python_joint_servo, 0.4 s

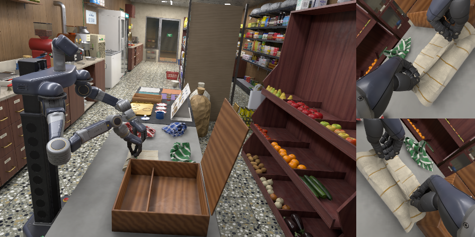R joints 58 67 -86 111 52 -69 29, 486 -166 82, 0 0 -100, 93 37 0, 0, tips 13 39 125, 21 49 125, 4 49 125, -13 47 121, -28 49 110. L joints 23 63 -78 102 37 -81 49, 487 -4 81, 0 0 -100, -93 37 0, 0, tips 17 -51 122, 21 -63 125, 4 -56 125, -13 -56 122, -28 -58 109. Torso joints 521. Base. Camera 665 -1398 745, 4 94 -33, 100 -1 8
right.servo_j([1.019, 1.176, -1.499, 1.932, 0.916, -1.199, 0.509])
right.gripper.move(0.000)
right.move_thumb(0.013, 0.039, 0.125)
right.move_index(0.021, 0.049, 0.125)
right.move_middle(0.004, 0.049, 0.125)
right.move_ring(-0.013, 0.047, 0.121)
right.move_little(-0.028, 0.049, 0.110)
left.servo_j([0.401, 1.101, -1.370, 1.777, 0.647, -1.416, 0.856])
left.gripper.move(0.000)
left.move_thumb(0.017, -0.051, 0.122)
left.move_index(0.021, -0.063, 0.125)
left.move_middle(0.004, -0.056, 0.125)
left.move_ring(-0.013, -0.056, 0.122)
left.move_little(-0.028, -0.058, 0.109)
torso.move(0.521)
base.move(0.000, 0.000, 0.000)

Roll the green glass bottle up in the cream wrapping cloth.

right.servo_j([0.948, 1.182, -1.480, 1.802, 0.931, -1.152, 0.459])
right.move_thumb(0.021, 0.081, 0.101)
right.move_index(0.018, 0.026, 0.113)
right.move_middle(0.005, 0.037, 0.119)
right.move_ring(-0.012, 0.047, 0.121)
left.servo_j([0.380, 1.111, -1.348, 1.657, 0.664, -1.343, 0.786])
left.move_thumb(0.021, -0.081, 0.102)
left.move_index(0.020, -0.045, 0.118)
left.move_middle(0.005, -0.047, 0.120)
torso.move(0.520)
